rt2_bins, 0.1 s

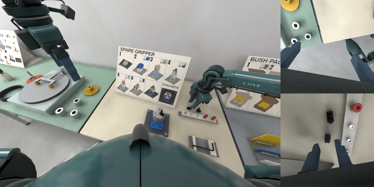R 427 -301 905, 1 0 -100, -100 1 -1, 32. L 370 239 1174, 0 2 -100, -65 -76 -1, 110. Base. Head 0 48. Camera 108 0 1347, 67 0 -74, 0 -100 0

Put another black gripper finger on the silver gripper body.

0 128 128 120 128 128 128 180 128 128 128 128 128 128 0 128 128 128 128 128
